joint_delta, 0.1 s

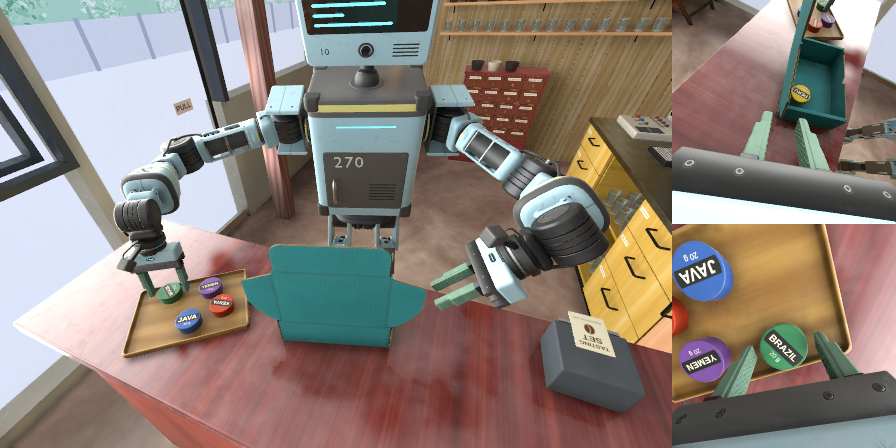R joints 80 68 -70 85 82 -80 1, 497 -491 30, 17 4 -98, 25 -97 0, 72. L joints 92 28 -61 56 112 -84 -63, 604 139 184, 0 -74 -67, -100 0 0, 30. Torso joints 507. Base. Camera 964 -2 612, -79 -9 -61, -8 100 -4

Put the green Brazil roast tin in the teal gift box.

R493500499500498508500500 L500501500501500500501500 B500500500
